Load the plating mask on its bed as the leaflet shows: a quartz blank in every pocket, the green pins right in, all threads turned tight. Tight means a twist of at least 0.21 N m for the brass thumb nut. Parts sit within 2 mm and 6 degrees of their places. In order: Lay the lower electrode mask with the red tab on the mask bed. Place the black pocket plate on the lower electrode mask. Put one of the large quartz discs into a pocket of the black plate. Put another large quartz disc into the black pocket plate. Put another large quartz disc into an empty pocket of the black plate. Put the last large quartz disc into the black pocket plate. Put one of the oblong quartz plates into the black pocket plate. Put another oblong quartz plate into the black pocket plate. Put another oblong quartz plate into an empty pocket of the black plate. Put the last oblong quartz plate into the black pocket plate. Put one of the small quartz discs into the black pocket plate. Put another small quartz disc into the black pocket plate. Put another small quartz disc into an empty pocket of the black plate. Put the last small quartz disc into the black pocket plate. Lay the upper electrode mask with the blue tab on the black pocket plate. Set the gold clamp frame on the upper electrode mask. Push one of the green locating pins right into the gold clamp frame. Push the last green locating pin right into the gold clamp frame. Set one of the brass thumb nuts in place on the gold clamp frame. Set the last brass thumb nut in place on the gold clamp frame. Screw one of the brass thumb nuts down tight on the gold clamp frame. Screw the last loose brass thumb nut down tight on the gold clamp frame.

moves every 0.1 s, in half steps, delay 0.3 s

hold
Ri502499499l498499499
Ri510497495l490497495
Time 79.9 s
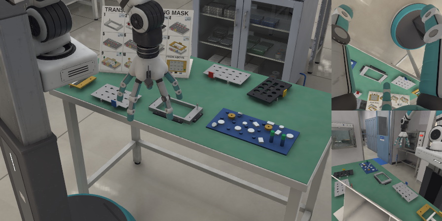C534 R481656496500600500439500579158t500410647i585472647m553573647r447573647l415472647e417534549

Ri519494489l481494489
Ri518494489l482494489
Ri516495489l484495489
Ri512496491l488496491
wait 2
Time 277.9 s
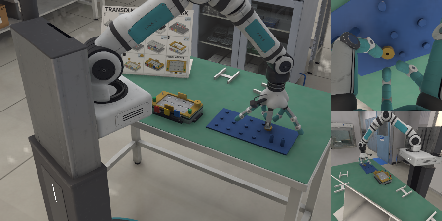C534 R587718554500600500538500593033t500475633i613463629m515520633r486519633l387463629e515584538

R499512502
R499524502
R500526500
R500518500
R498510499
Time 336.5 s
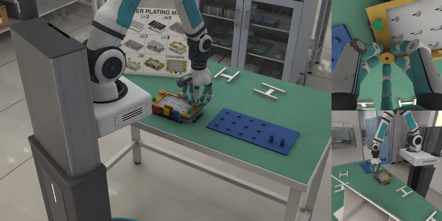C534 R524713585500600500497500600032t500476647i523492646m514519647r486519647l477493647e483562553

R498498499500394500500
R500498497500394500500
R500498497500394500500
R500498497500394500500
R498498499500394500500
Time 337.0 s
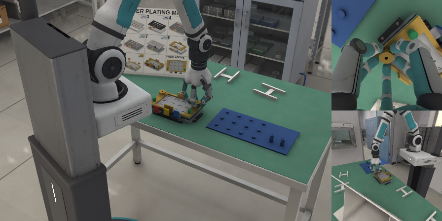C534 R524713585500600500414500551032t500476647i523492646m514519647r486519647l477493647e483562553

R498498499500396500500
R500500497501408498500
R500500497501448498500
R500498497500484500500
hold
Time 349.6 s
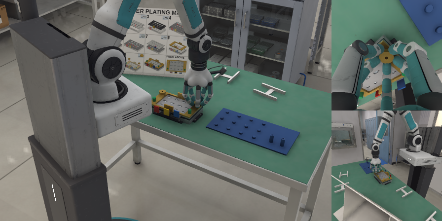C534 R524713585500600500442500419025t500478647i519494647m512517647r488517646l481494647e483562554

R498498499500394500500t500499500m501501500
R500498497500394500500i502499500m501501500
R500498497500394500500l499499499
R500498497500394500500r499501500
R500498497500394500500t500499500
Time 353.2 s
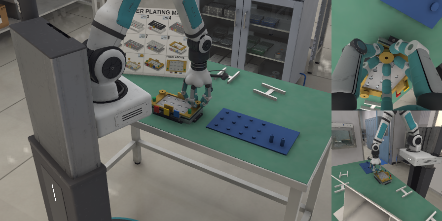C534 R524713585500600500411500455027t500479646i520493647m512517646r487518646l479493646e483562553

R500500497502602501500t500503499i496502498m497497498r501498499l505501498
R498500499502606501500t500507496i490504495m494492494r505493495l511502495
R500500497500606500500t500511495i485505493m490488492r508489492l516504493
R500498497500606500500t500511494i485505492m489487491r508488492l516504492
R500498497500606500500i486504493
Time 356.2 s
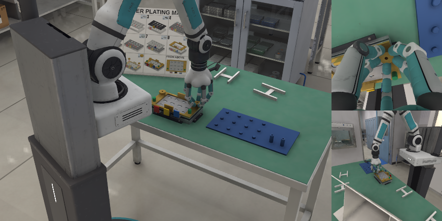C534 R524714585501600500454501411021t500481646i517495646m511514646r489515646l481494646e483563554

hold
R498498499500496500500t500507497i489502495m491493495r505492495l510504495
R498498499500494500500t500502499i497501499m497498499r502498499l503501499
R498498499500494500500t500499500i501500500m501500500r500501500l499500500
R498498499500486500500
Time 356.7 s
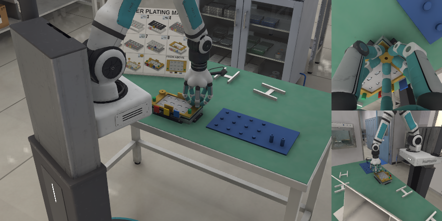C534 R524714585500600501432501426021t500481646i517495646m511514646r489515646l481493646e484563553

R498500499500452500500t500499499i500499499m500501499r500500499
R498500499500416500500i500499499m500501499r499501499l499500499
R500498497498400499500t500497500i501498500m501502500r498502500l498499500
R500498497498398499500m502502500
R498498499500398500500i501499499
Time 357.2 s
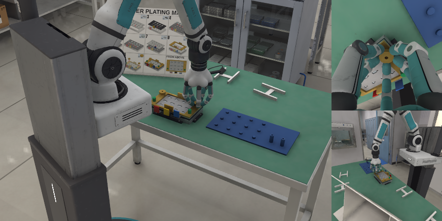C534 R524714585500600501454501411025t500479646i520495646m512516646r488516646l480493647e484563554

R498498499500398500500i501500500m501501500r501500500
R500498497500398500500t500501500r501500500
R500498497500398500500
R500498497500398500500i501500500m500501500
R500500497500396500500t500499500r499501500
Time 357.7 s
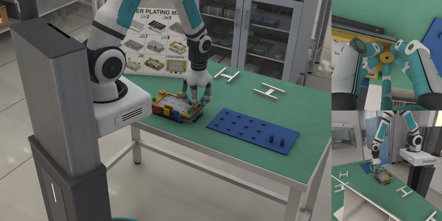C534 R524714585501600500547500412030t500476646i521493646m514518646r487518646l478492647e483563554

R500500497500396500500i501499500r499501501l499500500
R501498498500398500500
R501498498500398500500
R498498499500398500500
R498498499500398500500
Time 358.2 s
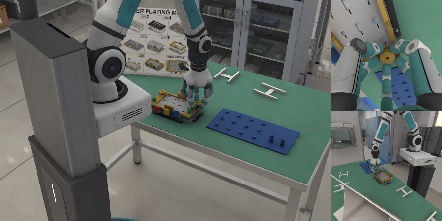C534 R524714585500600500599500490031t500476646i522493646m514519646r486519646l477492647e484563554

R500498497500396500500
R500498497500396500500
R500498497500398500500
R500498497501398498500
R500500497501398498500
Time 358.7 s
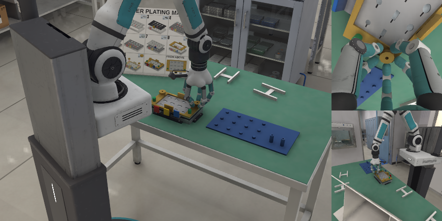C534 R524714585500600500565500576031t500476646i522492646m514519646r486519647l477492647e484563554

R498500499498398499500
R498498499498396499500
R500498497500396500500
R500498497500398500500
R500498497500398500500
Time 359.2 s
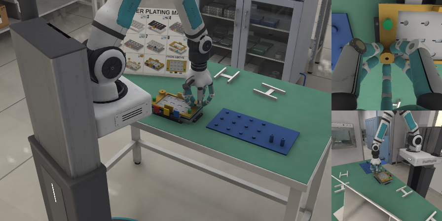C534 R524714585500600500474500597031t500476646i522492646m514519646r486519647l477492647e483563554

R498498499500398500500
R500498497501424498500
R500498497501466498500
hold
R498500499500500500500
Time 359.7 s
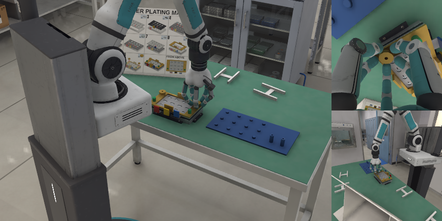C534 R524714585500600500406500535031t500476646i522492646m514519646r486519647l477492647e483563554

hold
R501498498500502500500t500504500i497501500m498497500r502497500l504502500
R501498498500504500500t500505500i496502500m497496500r503496500l505502500
R500498497500506500500t500505500i496502500r503496500l505502500
R498498496500506500500t500505500i495502500m497496500r501499500l505502500
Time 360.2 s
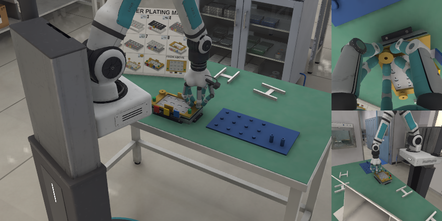C534 R524714585500600500404500528031t500476646i522492646m514519646r486519647l477492647e484563554

R500498497500530500500t500501499i498501499m499498499r502497498l502501499
R500500497500570500500t500507496i491503495m494492495r507490494l511503494
R498500499500596500500t500512493i484506490m489486490r512483489l518505489
R500498497500602500500t500514492i480507488m487483487r513481487l521505487
R500498497500602500500m487484488
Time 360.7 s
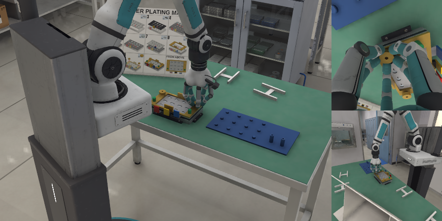C534 R524714585500600500411500545024t500481647i519494647m512516647r488517647l481494647e484563554

R500498497500602500500
R500496497500602500500i482508488m487485488
R500496497500604500500
R500496497501604498500
R500496497501602498500
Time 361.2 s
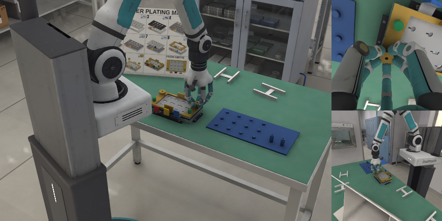C534 R524714585500600500486501599021t500482646i517493646m511514646r489515646l482495646e484563554

R500496497502602501500l521503488
R500496497502604501500
R500496497500604500500
R498496496500602500500
R498496496500602500500
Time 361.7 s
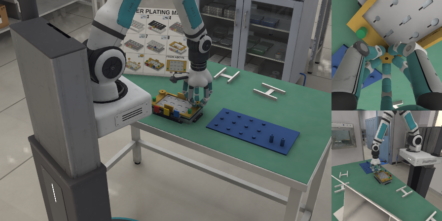C534 R524714585500600500574500567021t500482646i517493646m511514646r489515646l482495646e484563554

R498496496500602500500
R498496496500602500500i482509488r513483488
R498496496502604501500
R498496496502604501500
R498496496500604500500i482510488m485486488l521502488
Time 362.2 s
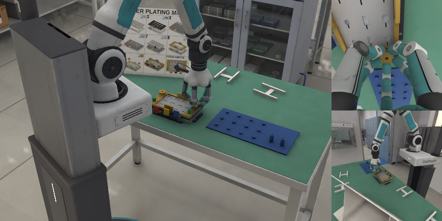C534 R524714586500600499597500477021t500482646i518493646m511514646r489515646l482495646e484563554

R500496497500602500500
R500496497500602500500m483487488r509483489l521500488
R500496497500604500500
R500496497500604500500m481489488r507482489l521498488
R500496497500604500500i482511488l522496488
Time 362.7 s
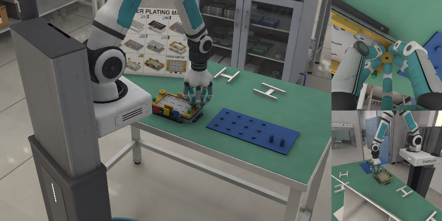C534 R524714585500600500537500407021t500482646i518493646m513513646r492516646l482496646e484563554

R500496497500606500500m479491488r504480489l522495488
R498496496500594500500i484513489m477492488l520499489
R495496496498554499500i487514490m476494488r500476488l521500488
R495496496i488516490m475496488r499475488
R495496496500504500500i490516491m474497489r497474488l524496488
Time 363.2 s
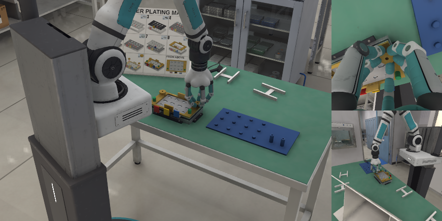C534 R524714585500600500445500417021t500483645i514491645m516509645r496519646l482494646e484563554

hold
Rt501512494i491517491m475497489r496473488l524495487
hold
Rt501508495i493510494m484497493r499482492l516501492
R496494499t500502499i498502499m496499499r500496499l504500499
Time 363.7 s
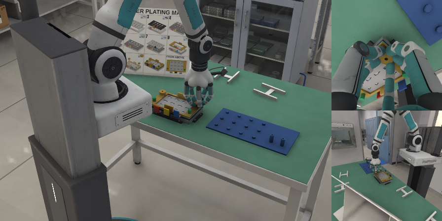C534 R524714585500600500434500425020t500483645i514492645m515508645r496519646l481495646e484563554

Rt500500499i500499500m501500500r500501500l500501500
R494494498t500499500m500501500l499500500
R497486497i500500499
R497462497t500500499i500501499m499502499r499501499l499499499
R495438496t500497500i503500500m501504500r497503500l497498500
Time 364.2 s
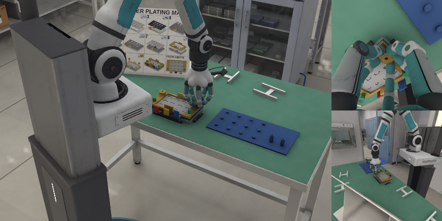C534 R524714585500600500433500426024t500481646i516490646m518508646r496520646l480495647e483563554

R493418489t500492500i509499501m502510501r492505501l493497500
R488410480t500489501i512499501m503513501r489506501l491496500
R479408466t500488501i514498501m504514501r488507501l489496500
R473416457t500488501i514498501m505513501r489508500l489496500
R475434458t500488500i513497501m506512501r491509500l489496500
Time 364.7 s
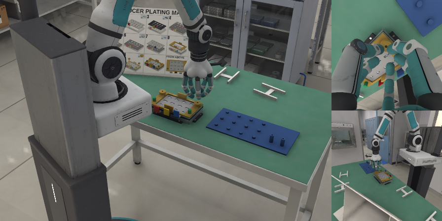C534 R523699584501600500433501426033t500475646i521490645m518515646r490523646l476493646e471554544

R480456468t500488500i512497500m506511500r492509500l489496500
R490478484t500488500i512497500m507511500r492510500l488496500
Rt500489500i512497500m507510500r492510500l488496500
R501500498t500489500i512496500m507510500r493510500l488496500
Rt500489500i511496500m507510500r493509500l489496500
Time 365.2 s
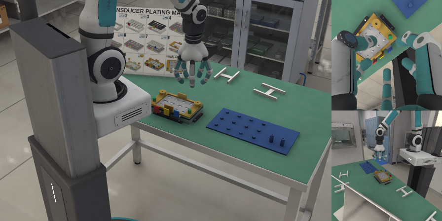C534 R517681575501600500433501426070t500456647i540487646m525534647r475534647l460487646e456549531

Rt500489500i511496500m507510500r493509500l489496500
Rt500489500i511496500m507510500r493509500l489497500
Rt500489500i512496500m507510500r493510500l489497500
Rt500489500i511497500m507510500r493510500l489497500
Rt500489500i511497500m506509500r493510500l489496500
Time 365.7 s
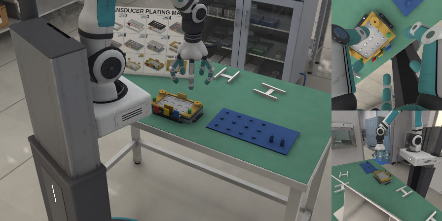C534 R517681575500600500433500426105t500439647i557481647m536549647r465549647l442481647e456549531

Rt500488500i511497500m506509500r493509500l489496500
Rt500488500i511496500m506509500r493509500l489496500
Rt500490500i511496500m507509500r493509500l489496500
Rt500493500i509497500m506508500r494508500l491497500
Rt500495500
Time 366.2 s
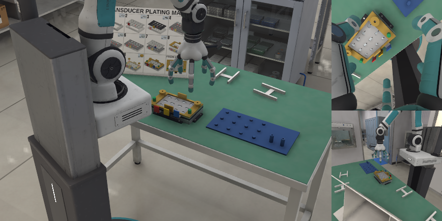C534 R517681575500600500433500426142t500420647i574476647m546563647r454563647l425476647e456549531

Rm501502500
hold
hold
hold
hold
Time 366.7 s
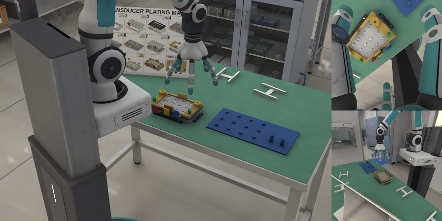C534 R517681575500600500433500426158t500410647i585472647m553573647r447573647l414472647e456549531

hold
hold
hold
hold
hold
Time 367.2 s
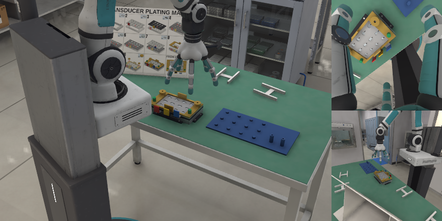C534 R517681575500600500433500426158t500410647i585472647m553573647r447573647l415472647e456549531

hold
hold
hold
hold
hold
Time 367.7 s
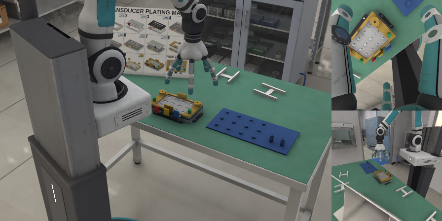C534 R517681575500600500433500426158t500410647i585472647m553573647r447573647l415472647e456549531

done
